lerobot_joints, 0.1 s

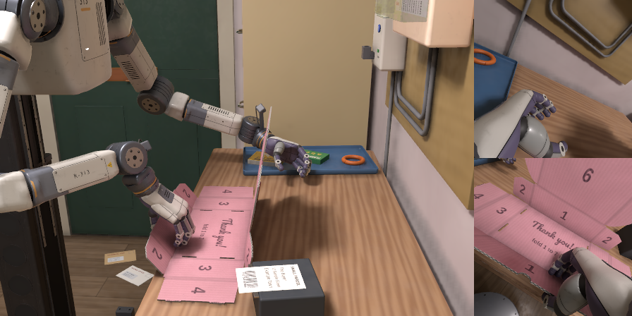R joints -10 37 -45 124 3 -66 59, 295 -106 794, -19 20 -96, 98 5 -19, 34, tips 15 24 123, 21 70 125, 4 75 124, -12 77 120, -28 72 110. L joints 12 30 -17 64 116 -39 -15, 583 235 832, 15 -92 -36, -98 -18 6, 54, tips 15 -12 124, 21 -81 125, 4 -81 126, -12 -82 121, -27 -84 109. Torso joints 796. Base. Camera 564 -1086 1331, -10 94 -34, 99 10 -2
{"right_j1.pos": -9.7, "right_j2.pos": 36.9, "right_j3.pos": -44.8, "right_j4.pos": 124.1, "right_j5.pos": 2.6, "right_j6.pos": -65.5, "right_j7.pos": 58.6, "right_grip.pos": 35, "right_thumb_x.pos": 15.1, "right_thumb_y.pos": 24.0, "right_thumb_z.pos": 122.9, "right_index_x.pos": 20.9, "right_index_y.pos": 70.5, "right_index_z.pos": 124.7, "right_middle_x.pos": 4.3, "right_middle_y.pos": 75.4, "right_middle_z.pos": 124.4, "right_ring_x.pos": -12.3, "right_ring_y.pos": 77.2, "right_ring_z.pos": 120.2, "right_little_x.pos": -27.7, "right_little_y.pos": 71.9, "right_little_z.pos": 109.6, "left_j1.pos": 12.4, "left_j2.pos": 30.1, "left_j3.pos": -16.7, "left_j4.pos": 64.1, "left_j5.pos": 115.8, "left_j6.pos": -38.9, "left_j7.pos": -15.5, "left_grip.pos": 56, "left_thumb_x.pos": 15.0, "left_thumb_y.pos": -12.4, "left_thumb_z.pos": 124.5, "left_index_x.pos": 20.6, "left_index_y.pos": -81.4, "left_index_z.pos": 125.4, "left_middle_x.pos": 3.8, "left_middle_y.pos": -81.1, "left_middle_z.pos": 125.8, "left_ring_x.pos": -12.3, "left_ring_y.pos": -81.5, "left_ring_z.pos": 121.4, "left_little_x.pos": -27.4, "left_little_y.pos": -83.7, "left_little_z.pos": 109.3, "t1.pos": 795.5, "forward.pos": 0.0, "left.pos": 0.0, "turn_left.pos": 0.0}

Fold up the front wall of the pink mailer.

{"right_j1.pos": -3.9, "right_j2.pos": 36.9, "right_j3.pos": -45.1, "right_j4.pos": 121.8, "right_j5.pos": 15.3, "right_j6.pos": -71.4, "right_j7.pos": 55.2, "right_grip.pos": 18, "right_thumb_x.pos": 15.9, "right_thumb_y.pos": 35.9, "right_thumb_z.pos": 121.3, "right_index_x.pos": 20.9, "right_index_y.pos": 65.0, "right_index_z.pos": 123.9, "right_middle_x.pos": 4.6, "right_middle_y.pos": 69.9, "right_middle_z.pos": 124.4, "right_ring_x.pos": -12.0, "right_ring_y.pos": 77.0, "right_ring_z.pos": 121.2, "right_little_x.pos": -27.7, "right_little_y.pos": 71.8, "right_little_z.pos": 109.6, "left_j1.pos": 12.5, "left_j2.pos": 30.0, "left_j3.pos": -16.7, "left_j4.pos": 64.0, "left_j5.pos": 115.8, "left_j6.pos": -39.0, "left_j7.pos": -15.5, "left_grip.pos": 56, "left_thumb_x.pos": 14.8, "left_thumb_y.pos": -12.7, "left_thumb_z.pos": 124.4, "left_index_x.pos": 20.6, "left_index_y.pos": -81.5, "left_index_z.pos": 125.3, "left_middle_x.pos": 3.8, "left_middle_y.pos": -81.2, "left_middle_z.pos": 125.7, "left_ring_x.pos": -12.4, "left_ring_y.pos": -81.6, "left_ring_z.pos": 121.4, "left_little_x.pos": -27.6, "left_little_y.pos": -84.3, "left_little_z.pos": 109.3, "t1.pos": 795.3, "forward.pos": 0.0, "left.pos": 0.2, "turn_left.pos": 0.0}
